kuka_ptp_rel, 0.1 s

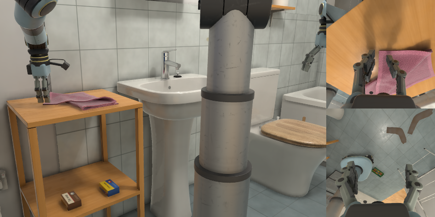R joints 23 23 80 21 -104 -4, 486 -406 937, 0 0 -100, 0 -100 0, 104. L joints 5 49 54 54 -65 74, 345 664 826, 11 3 -99, 97 22 11, 29. Torso joints 594. Camera -648 70 1075, 96 12 -26, 13 -99 0

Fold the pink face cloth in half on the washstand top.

R: PTP_REL {A1 -0.04, A2 0.02, A3 0.08, A4 0.03, A5 -0.02, A6 0.03}
L: PTP_REL {A1 0.41, A2 -0.42, A3 -0.88, A4 -0.28, A5 0.40, A6 -0.52}
